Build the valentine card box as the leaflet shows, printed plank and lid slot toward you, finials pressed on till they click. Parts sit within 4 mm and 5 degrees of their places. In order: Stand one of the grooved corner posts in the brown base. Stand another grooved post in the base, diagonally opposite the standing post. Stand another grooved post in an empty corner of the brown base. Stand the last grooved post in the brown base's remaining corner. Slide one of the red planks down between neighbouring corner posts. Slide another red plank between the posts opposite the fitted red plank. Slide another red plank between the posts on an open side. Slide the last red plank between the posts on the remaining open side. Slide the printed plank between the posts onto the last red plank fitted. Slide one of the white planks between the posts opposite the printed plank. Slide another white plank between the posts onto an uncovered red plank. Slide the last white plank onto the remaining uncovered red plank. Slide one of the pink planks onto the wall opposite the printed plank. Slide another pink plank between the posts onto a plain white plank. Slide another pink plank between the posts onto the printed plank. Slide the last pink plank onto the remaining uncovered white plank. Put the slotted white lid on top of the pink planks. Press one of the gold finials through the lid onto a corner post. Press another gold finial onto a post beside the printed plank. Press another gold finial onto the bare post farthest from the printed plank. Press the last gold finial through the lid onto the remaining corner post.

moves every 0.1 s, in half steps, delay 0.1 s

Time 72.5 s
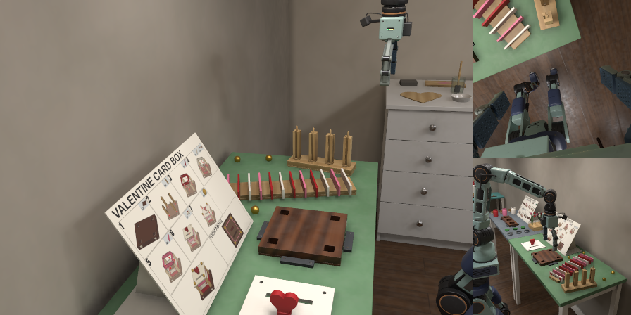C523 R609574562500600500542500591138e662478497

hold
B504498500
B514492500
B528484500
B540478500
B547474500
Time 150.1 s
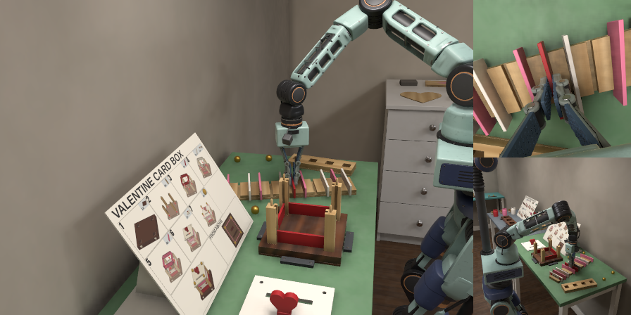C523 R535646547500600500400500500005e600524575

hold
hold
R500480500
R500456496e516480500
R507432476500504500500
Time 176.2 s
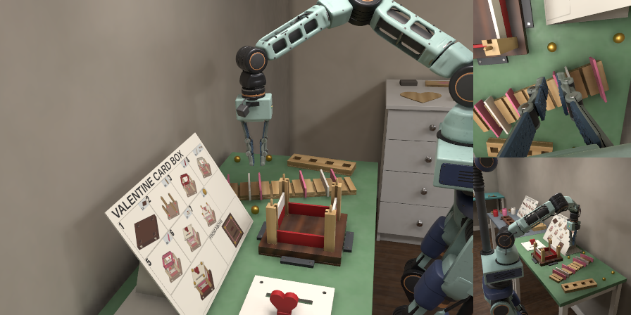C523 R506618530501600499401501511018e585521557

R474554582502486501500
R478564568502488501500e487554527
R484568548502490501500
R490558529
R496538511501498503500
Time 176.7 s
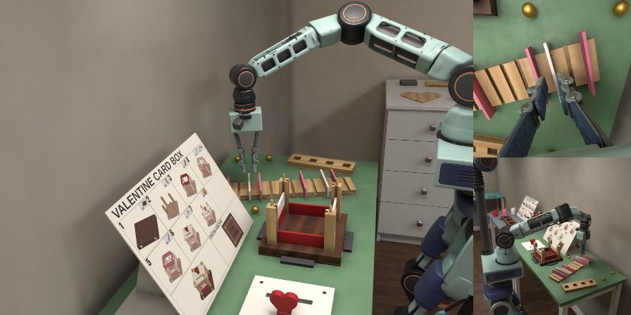C523 R501634547501600500400501501018e581535563

R499518502
hold
hold
hold
R499512497
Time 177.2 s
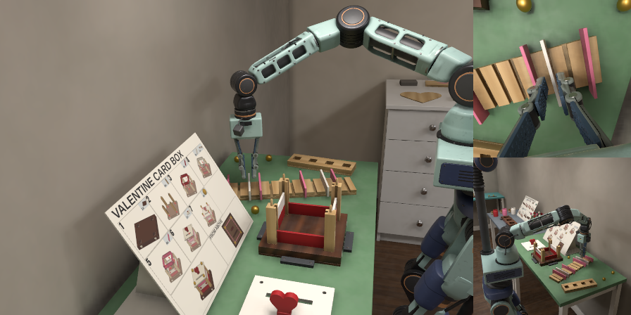C523 R501637547500600500400500500018e581535563

R499524497
R501532498
R501534498
R501528498
R500518500
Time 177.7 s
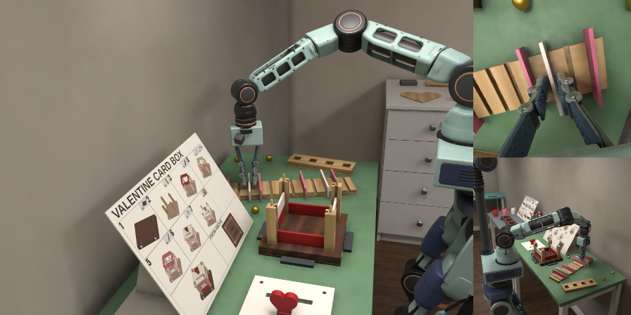C523 R501644546500600500400500500018e579539563

hold
R500502500
R500500500500500500482
hold
hold
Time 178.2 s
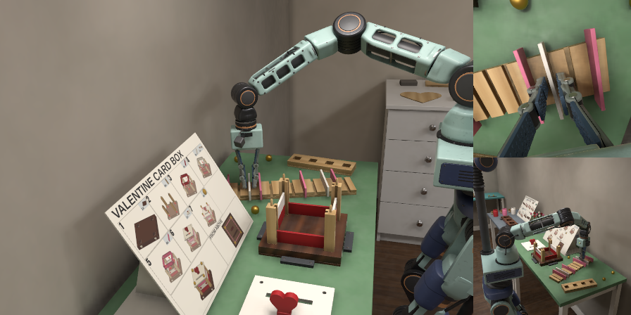C523 R501645546500600500400500500011e579540563

hold
hold
hold
hold
hold
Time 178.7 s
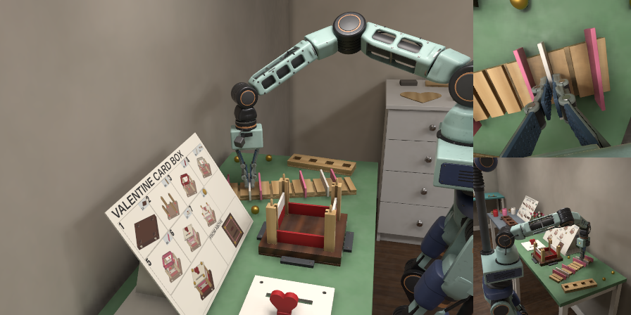C523 R501645547500600500400500500005e579540563

R500480500
R501458498500502500500
R503432490500510500500e514466499
R505418482500522500500
R509422473501530498500
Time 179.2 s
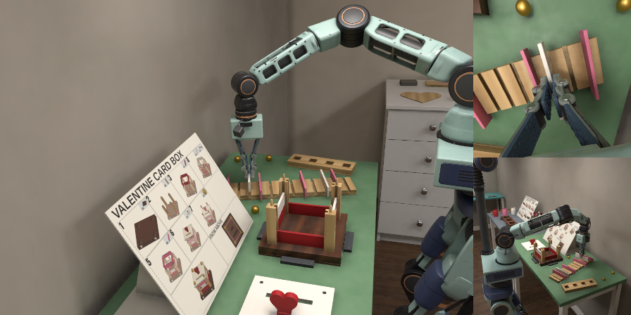C523 R502632545499600500400499509005e582532562

R514434464499536497500
R515444458499538497500
R516446456500538500500
R519450451500538500500
R521454447500536500500
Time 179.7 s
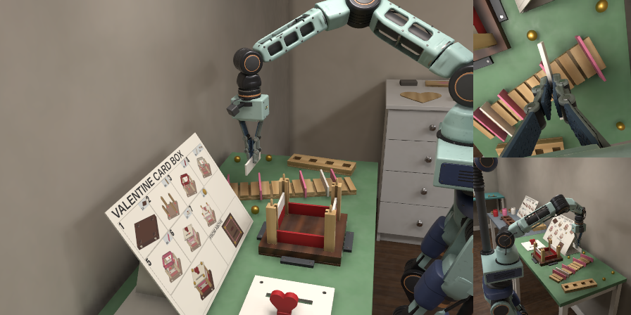C523 R506616533500600501409499542005e586518555

R520458445498536499500
R521460443498538499500
R521462443499538497500e510470474
R521464443501536498500
R523468439500536500500
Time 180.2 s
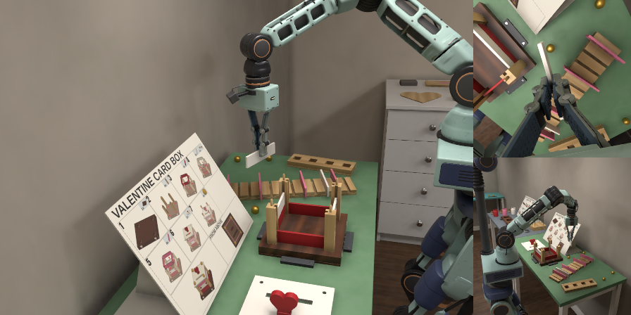C523 R512606518500600500429500571005e589508547

R524470438500538500500
R524472438498538499500
R522474437498538499500
R522478437500536500500
R525480436501536498500
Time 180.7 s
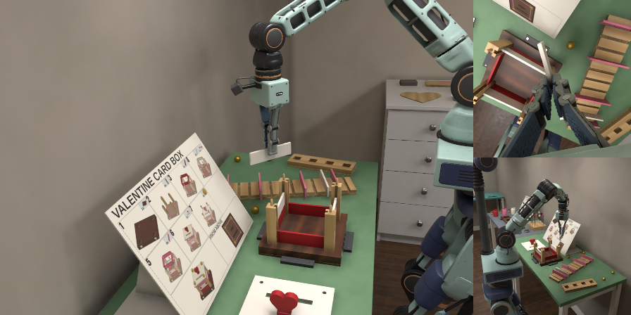C523 R518598500500600500459500591005e593500536

R526484434498538499500
R524488433498538499500
R524492433500538500500
R525496431500538500500e504490465
R527504432500536500500e500494468
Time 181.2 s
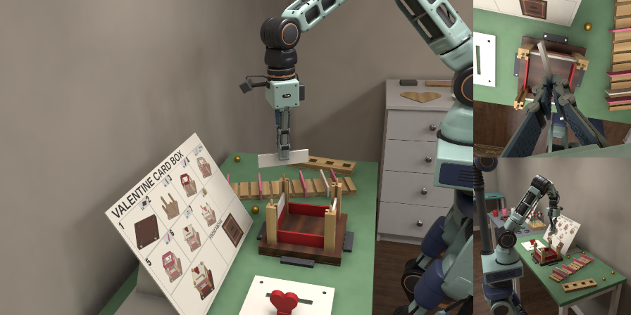C523 R525596482500600500493500600005e594495526

R526510434500536500500e496496466
R523524439500538500500
R520536445500536500500
R514548460498528499500
R509554475498520499500
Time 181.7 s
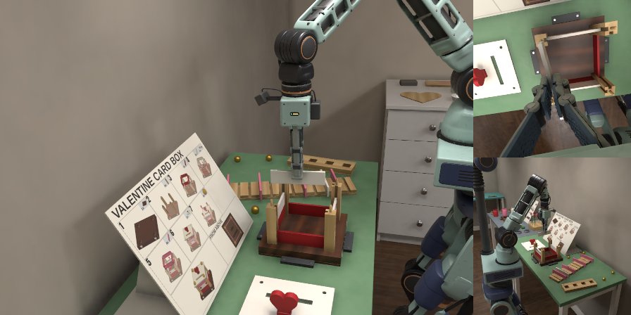C523 R531603467501600500525499597005e591496517

R506544490499512502500
R502526497499504502500
R501510498
hold
hold
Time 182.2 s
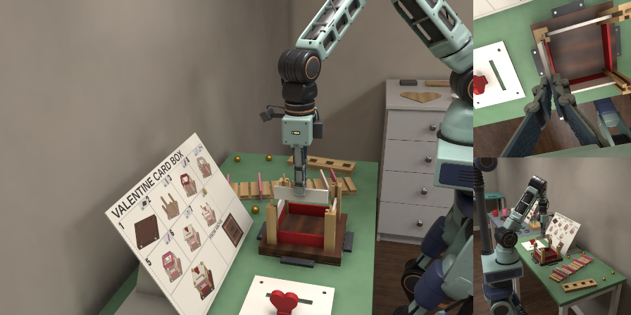C523 R531610465500600500530500595005e589498515

hold
R500510500
R500520500
R500524500
R500520500499500502500
R500518500
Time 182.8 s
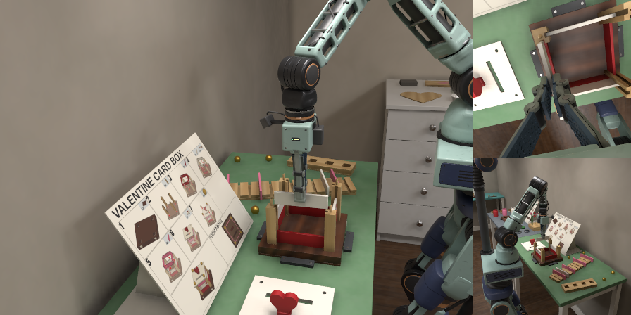C523 R531615465500600499530501595005e587499515

R500516500
R500510500
hold
hold
hold
hold
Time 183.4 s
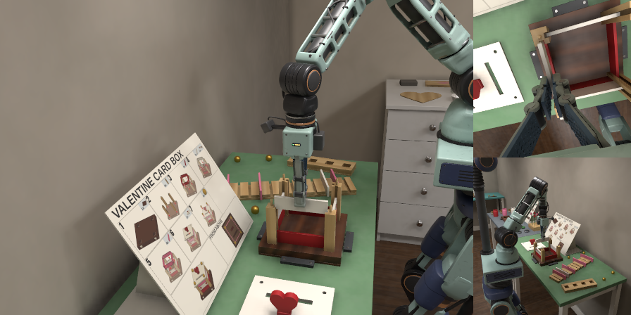C523 R531617465500600499530501595005e587500515

R500520500
R500540500
R500560500e472528496
R500566500e469532494
R500554500e476526493
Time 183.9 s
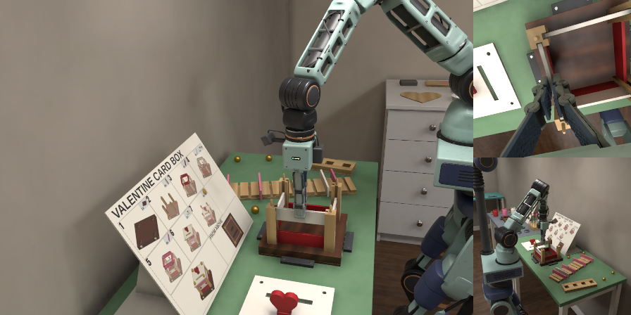C523 R531629465500600499530501595005e581506514

R500532500e487516495
R500514500e495506497
Re498502499
hold
hold
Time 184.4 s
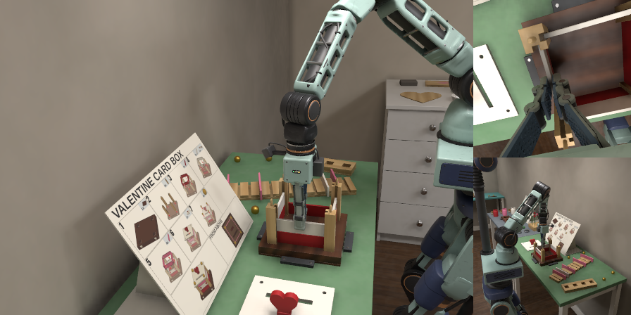C523 R531633465499600499530501595005e580507513

R500502500501500498512
hold
R500502500500500500500
R500500500
hold
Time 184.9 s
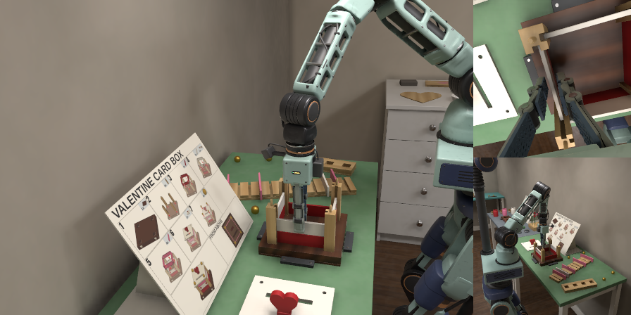C523 R531633465500600500530501595018e579508513

hold
R500480500
R500458500500502500500
R503430506500508500500
R505410516500516500500
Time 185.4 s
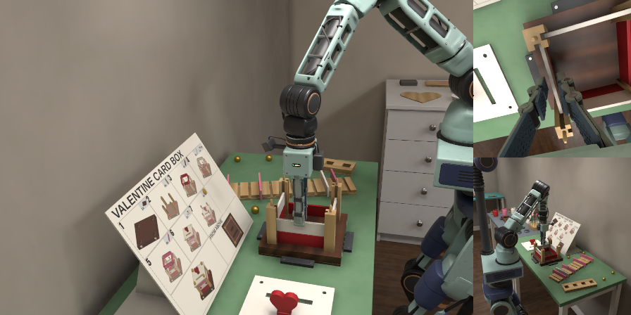C523 R531624466500600499533501594018e584503514

R512406536500526500500
R520416555501532498500
R528434573501536498500e568454529
R531452587501536498500
R534470598501536498500
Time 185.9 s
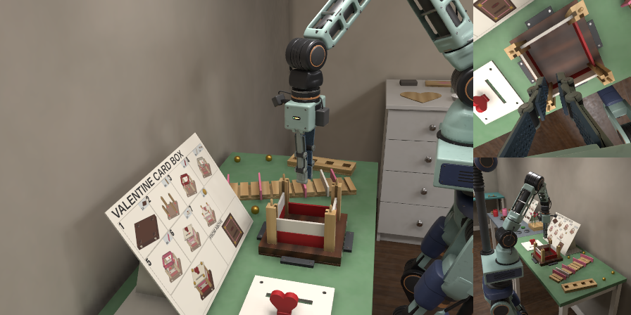C523 R537604482499600500559501581018e603489520

R534484598501536498500
R534496598501536498500
R537506601501536498500
R536516599501536498500
R534522598501536498500
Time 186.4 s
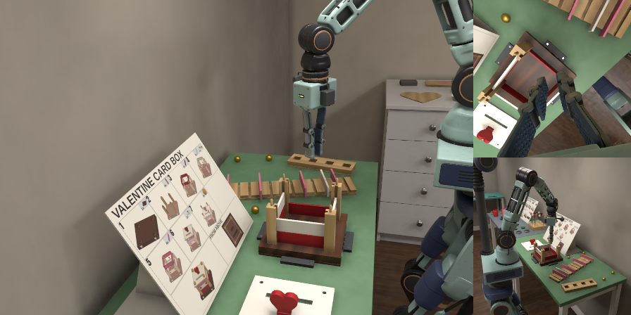C523 R547604508499600500582501557018e617483523

R533530597501536498500
R535538593501536498500
R533546588501536498500e498504531
R531554587502536501500
R528564580502536501500
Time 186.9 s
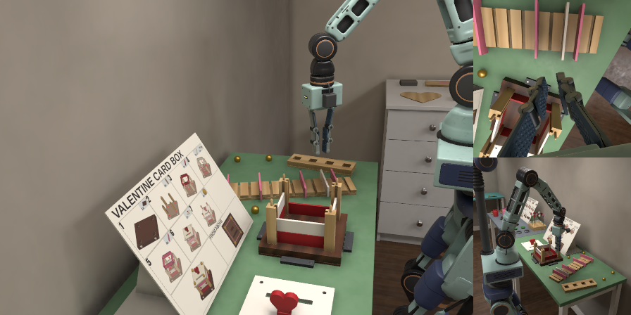C523 R556615533500600500597500526018e618484530

R526570568503534499500
R519576552503530499500
R515578538502526501500
R507560520502514501500
R502538508502506501500
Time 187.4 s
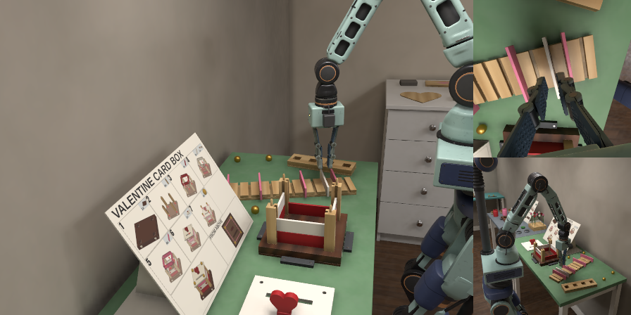C523 R561634546500600500600500501018e608491540

R501516503
hold
hold
hold
R498512499
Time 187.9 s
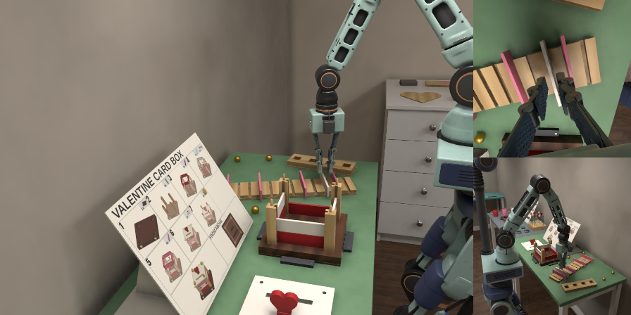C523 R561636547500600500600500500018e606492540

R498526499
R498536499499500497500
R500538500
R500530500
R500518500
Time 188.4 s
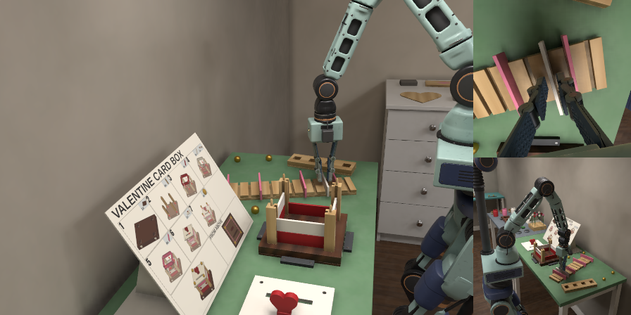C523 R560645547501600500600499500018e600497542

R500508500
hold
hold
R500500500500500500482
hold
hold
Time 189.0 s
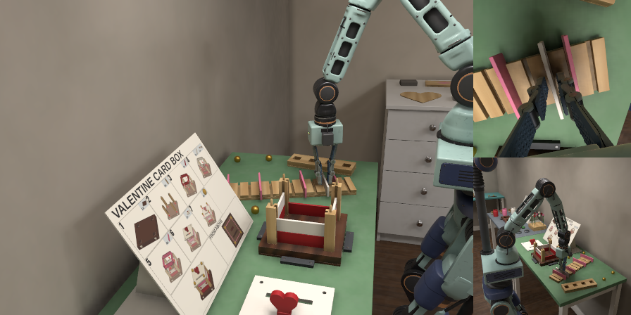C523 R560646547501600500600499500013e599498542

hold
hold
hold
hold
hold
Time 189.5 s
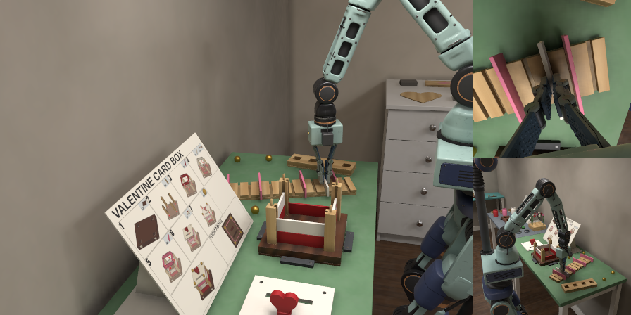C523 R560646547501600500600499500005e599498542

R500482500
R500460500500498500500
R498434495499488502500e552464493
R495420488499478502500e561460489
R492420482500472500500e556464481
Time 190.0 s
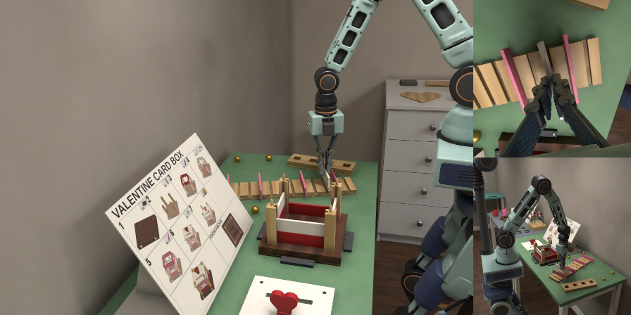C523 R560633546500600500600500508005e609490539

R489426475499466497500
R487432470498464499500
R484434463498464499500
R483436456498464499500
R481438452498462499500
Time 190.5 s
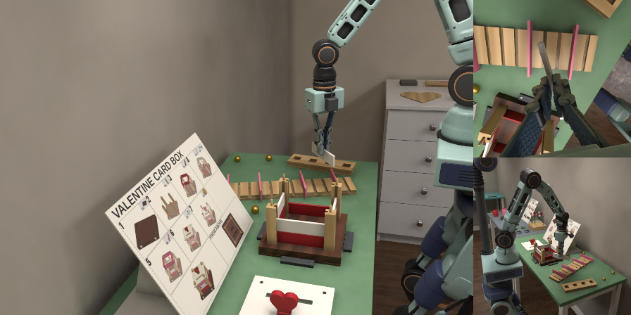C523 R557614536500600500592500540005e620484532

R480444450500464500500
R479448447500464500500
R477454443498464499500
R477458439498464499500
R475464435498464499500
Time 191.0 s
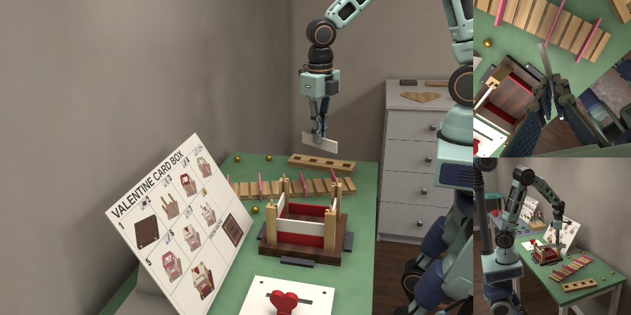C523 R551600522500600500573500569005e623481526

R474472432499464502500
R474486432499464502500
R473498430498464499500
R475522435498464499500e452520516
R478544449499466502500e448524519
